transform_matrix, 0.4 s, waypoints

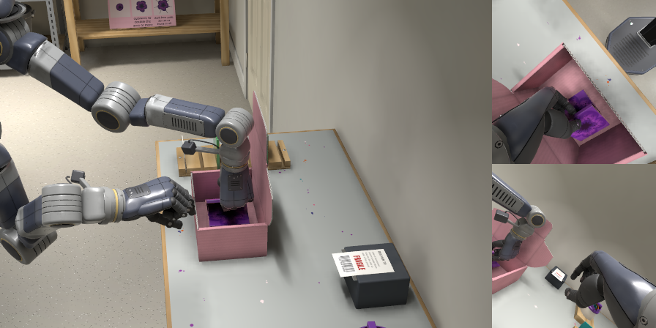R 456 -281 253, 60 16 -79, 76 20 62, 9, tips 15 29 124, 15 63 125, 6 44 75, -10 40 66, -22 39 60. L 568 24 73, 0 69 -72, 0 72 69, 0, tips 15 -39 124, 16 -57 126, 7 -45 63, -10 -43 56, -22 -42 51. Base. Camera 426 -1377 1041, 11 84 -53, 99 -13 0
right matrix: -0.258 0.761 0.595 0.456 0.966 0.203 0.159 -0.281 0.000 0.616 -0.788 0.253; gripper: 0.009; thumb: 0.015 0.029 0.124; index: 0.015 0.063 0.125; middle: 0.006 0.044 0.075; ring: -0.010 0.040 0.066; little: -0.022 0.039 0.060
left matrix: -1.000 0.003 -0.003 0.568 0.000 0.719 0.695 0.024 0.004 0.695 -0.719 0.073; gripper: 0.000; thumb: 0.015 -0.039 0.124; index: 0.016 -0.057 0.126; middle: 0.007 -0.045 0.063; ring: -0.010 -0.043 0.056; little: -0.022 -0.042 0.051
base: 0.000 0.000 0.000

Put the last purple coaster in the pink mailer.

right matrix: -0.258 0.761 0.595 0.456 0.966 0.203 0.160 -0.281 0.001 0.616 -0.788 0.252; index: 0.015 0.064 0.125
left matrix: -1.000 0.002 -0.001 0.568 0.001 0.721 0.693 0.016 0.002 0.693 -0.721 0.060; thumb: 0.017 -0.048 0.121; index: 0.017 -0.047 0.122; middle: 0.007 -0.044 0.063; ring: -0.010 -0.042 0.056
